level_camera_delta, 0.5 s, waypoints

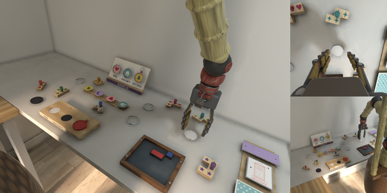R 245 458 504, 0 100 -1, 85 0 -52, 66. Base. Camera 1312, 5 55 84, 100 -10 0

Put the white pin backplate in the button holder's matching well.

R497529504501501500500 B500500500
